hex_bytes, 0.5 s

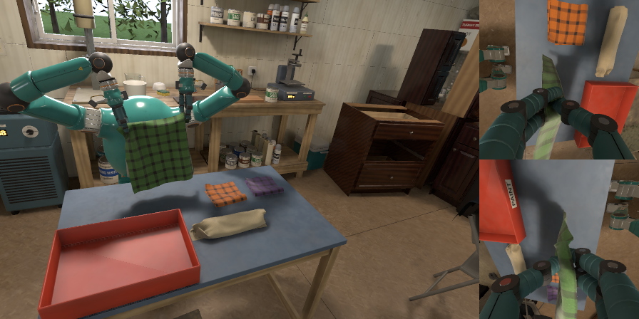R -379 393 914, 31 95 -9, -42 22 88, 0, tips 0 -5 142, 12 7 145, -12 5 145. L -172 349 1008, 8 97 -23, 45 -24 -86, 0, tips 0 -1 144, 12 -4 148, -12 -6 147. Base. Camera 689, 5 46 89, 99 -11 0

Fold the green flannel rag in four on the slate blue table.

8328A471984E9307E5FFF80080080080080080080080080080E6F78747F085E881FFF800800800800800800800800800800800800
